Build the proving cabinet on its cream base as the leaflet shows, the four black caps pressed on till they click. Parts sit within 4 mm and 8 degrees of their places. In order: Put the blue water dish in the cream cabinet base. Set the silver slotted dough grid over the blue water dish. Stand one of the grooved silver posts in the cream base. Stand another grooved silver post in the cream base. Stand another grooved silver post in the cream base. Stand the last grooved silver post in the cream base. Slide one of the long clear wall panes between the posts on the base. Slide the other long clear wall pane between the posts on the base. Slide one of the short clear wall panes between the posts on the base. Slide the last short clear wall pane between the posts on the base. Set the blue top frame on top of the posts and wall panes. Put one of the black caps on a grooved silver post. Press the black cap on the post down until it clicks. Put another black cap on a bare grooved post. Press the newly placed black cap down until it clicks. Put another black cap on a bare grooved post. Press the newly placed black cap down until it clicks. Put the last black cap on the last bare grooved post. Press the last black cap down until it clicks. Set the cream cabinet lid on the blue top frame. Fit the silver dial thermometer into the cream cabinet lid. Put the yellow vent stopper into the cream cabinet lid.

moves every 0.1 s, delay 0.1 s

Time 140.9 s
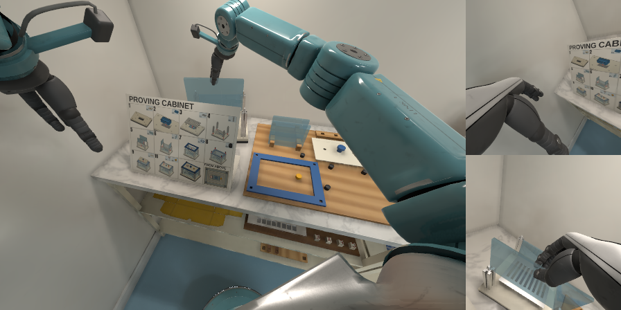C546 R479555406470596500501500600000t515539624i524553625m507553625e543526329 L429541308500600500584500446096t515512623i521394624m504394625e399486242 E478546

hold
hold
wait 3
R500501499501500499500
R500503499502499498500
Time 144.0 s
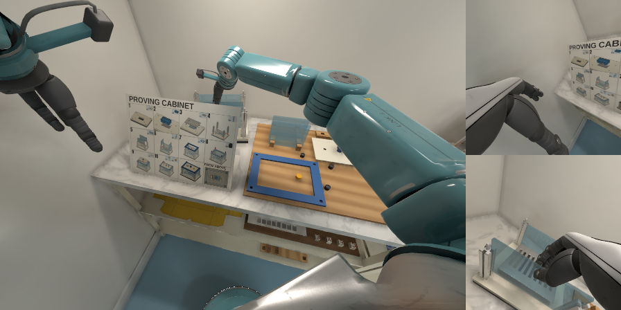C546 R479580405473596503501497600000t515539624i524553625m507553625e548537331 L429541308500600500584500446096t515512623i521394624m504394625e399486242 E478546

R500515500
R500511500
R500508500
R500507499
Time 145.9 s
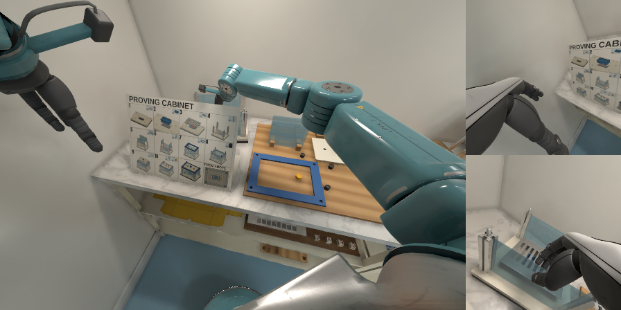C546 R479589406473596503501497600015t515532624i524562625m507562626e548541331 L429541308500600500584500446096t515512623i521394624m504394625e399486242 E478546

hold
R500494499
R500483499
R505472500500501500500
R514466499500501499500
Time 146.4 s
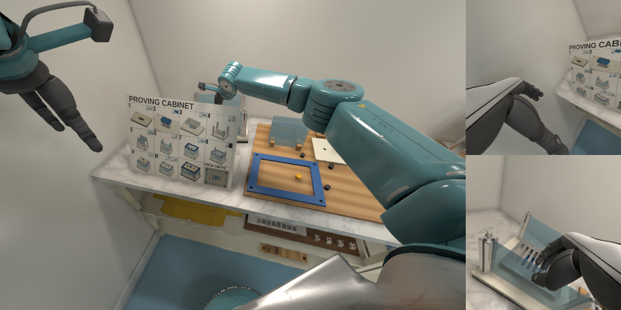C546 R479586405472596503501497600015t515532624i524562625m507562626e548540331 L429541308500600500584500446096t515512623i521394624m504394625e399486242 E478546

R527470498500502497500t500501500m500498499
R541482497499503496500t500506498i499498499m499496498e532486499
R549492497499504495500t500501500i499500500m500499500e537489497
R552496497499504495500t500506498i499498499m500498499
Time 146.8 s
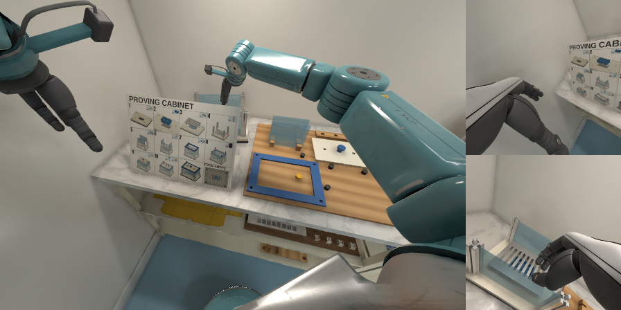C546 R490575405476597504504497600013t515533624i524562625m507561625e557534331 L429541308500600500584500446096t515512623i521394624m504394625e399486242 E478546

R552499497499504495500t501510497i499495499m500496498
R551504497499504495500t501513496i499494498m499494497
R550508497499504494500t501509497
R550510496498504494500t499490504i501503502m500504503
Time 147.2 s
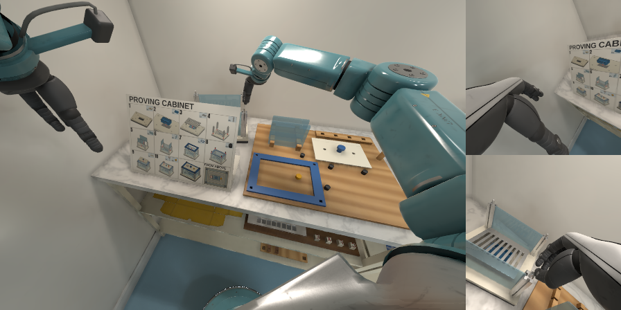C546 R512574404483598505510497599000t516543621i523557624m506556623e574533329 L429541308500600500584500446096t515512623i521394624m504394625e399486243 E478546

R551511496498504495500t499488504i501503502e531502488
R551511497499504495500i501503501e528500488
R549510497499504495500i501501500
R547509497499504495500
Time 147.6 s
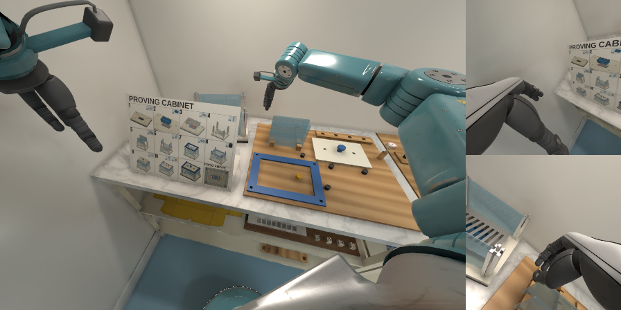C546 R534579402492600504515497599010t515535624i523559625m506560625e587534324 L429541308500600500584500446096t515512623i521394624m504394625e399486242 E478546

R544511497499504495500
R537510498498503496500
R529508499498502497500
R522507499498502498500
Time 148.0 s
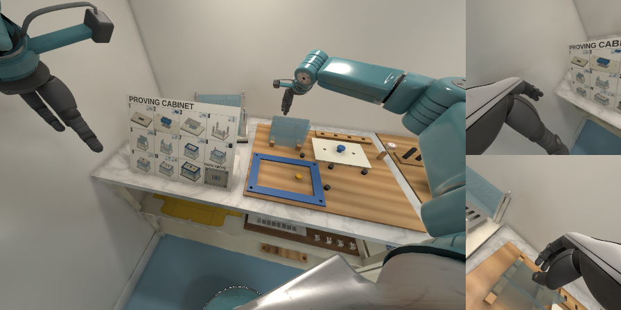C546 R553583401498600503520498598011t515534624i524560625m506560626e596536319 L429541308500600500584500446096t515512623i521394624m504394625e399486243 E478546

R514505499498501499500
R506502500
hold
R500500500
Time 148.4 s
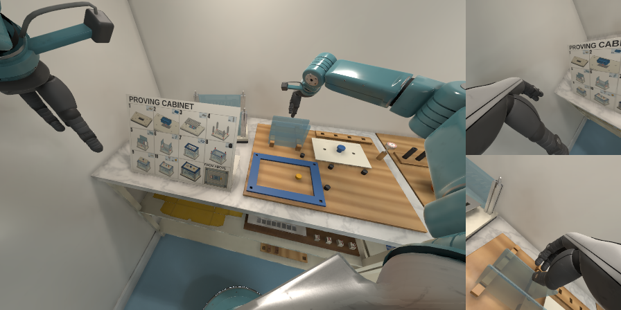C546 R559585401500600500522500598011t515534624i524560625m506560626e598537317 L429541308500600500584500446096t515512623i521394624m504394625e399486243 E478546

hold
R500506500
R500516501500501500500
R500522502t500505500i500496500m500495499
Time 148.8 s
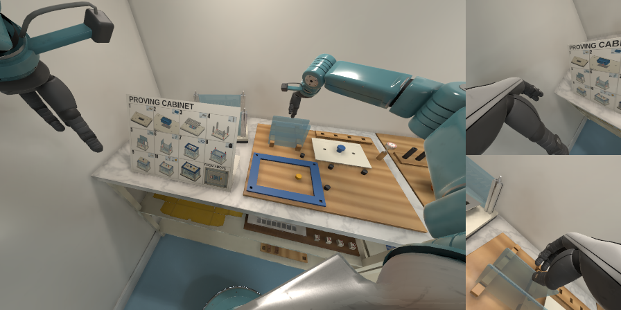C546 R559587401500600500522500598011t515534624i524560625m506560626e598537317 L429541308500600500584500446096t515512623i521394624m504394625e399486243 E478546

R500521502
R500514501t500505500i500496500m500495500
R500506500t500504500i500496500m500496500
Rt500501500i500496500m500501500
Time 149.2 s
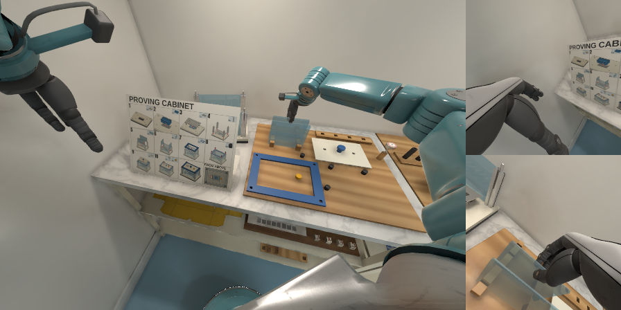C546 R560594401500600500523500597002t515538624i524556625m506555625e597540318 L429541308500600500584500446096t515512623i521394624m504394625e399486243 E478546

Rt500499500i499495500m500501500
Rt500504498i499499499m500498499
Rt501511496i499497498m500494498
Rt502517494i498495497m500492497
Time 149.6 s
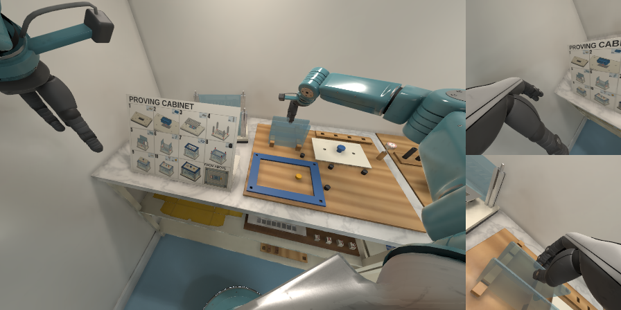C546 R559594401500600500523500597001t515538624i524554625m506555625e597540318 L429541308500600500584500446096t515512623i521394624m504394625e399486243 E478546

R500493500i498493498e500494500
R500481500i498493498
R499466500500499500500
R497454499500497500500i499493497m499492496
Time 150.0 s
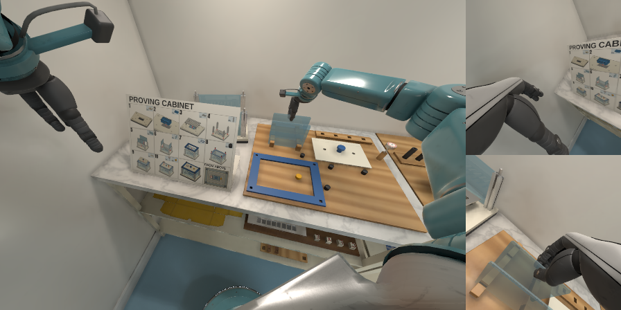C546 R560589401500600500522500597000t515540624i523554626m507554625e597538318 L429541308500600500584500446096t515512623i521394624m504394625e399486242 E478546

R495447498500493500500
R493444497500489500500
R490449496499486500500e498482499
R488458496499483500500
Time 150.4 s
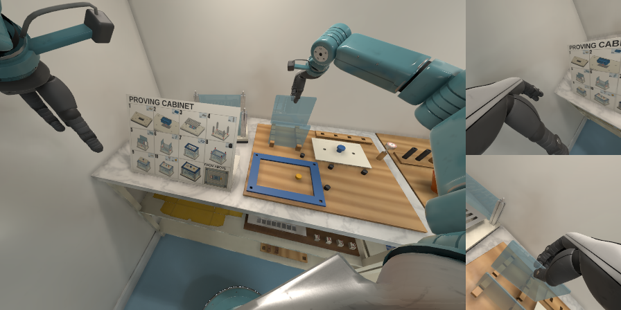C546 R557567401500600500510500599000t515540624i524554625m507554625e597532317 L429541308500600500584500446096t515512623i521394624m504394625e399486243 E478546

R488470496500481500500
R488483495500480500500
R488490495500481500500
R487493495500481500500
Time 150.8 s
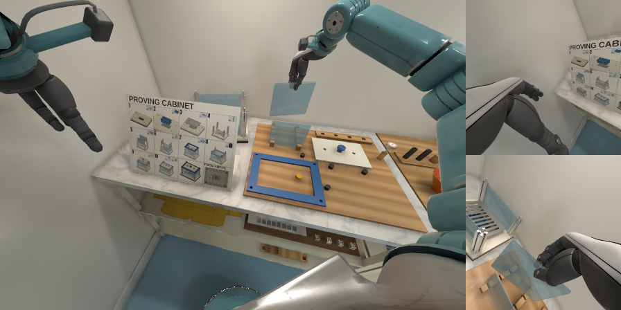C546 R552556398500600500482500598000t515540624i524554625m507554625e596527317 L429541308500600500584500446096t515512623i521394624m504394625e399486242 E478546

R486493495500481500500
R487493495500481500500
R487493495500480500500
R487493495500480500500
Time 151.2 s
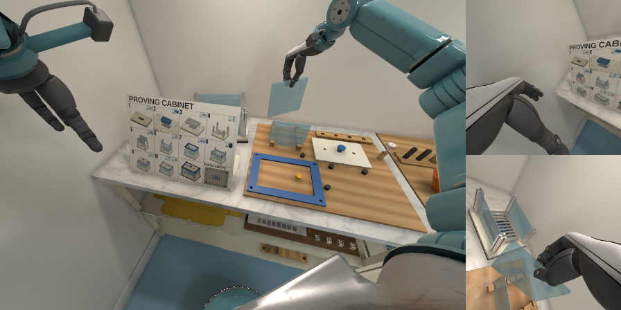C546 R546553396500600500456500590000t515540624i524554625m507554625e596527318 L429541308500600500584500446096t515512623i521394624m504394625e399486242 E478546

R487493494500481500500
R487493494500481500500e492497505
R487493495500481500500e490494506
R487492495500481501500
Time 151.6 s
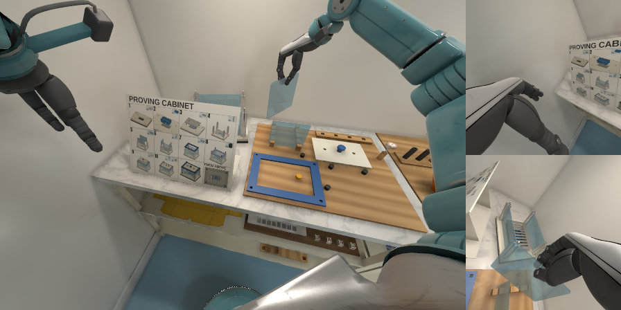C546 R541550394500600500432500573000t515540624i524554625m507554625e593527319 L429541308500600500584500446096t515512623i521394624m504394625e399486242 E478546

R487493495500481501500
R488494495500481500500
R488494495499482499500
R489494496499485500500
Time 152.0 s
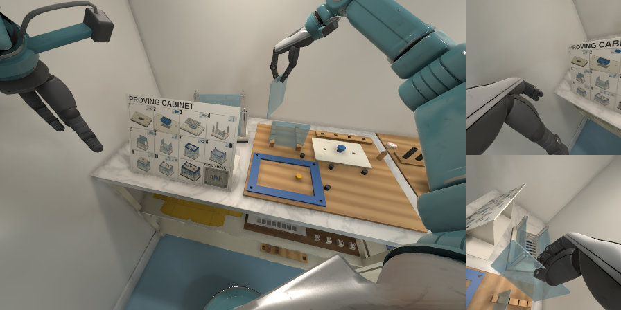C546 R535547392500600500414500551000t515540624i524554625m507554625e588525322 L429541308500600500584500446096t515512623i521394624m504394625e399486242 E478546

R492495497500488500500
R494496497500491500500
R496497498500494500500
R498499499500497500500
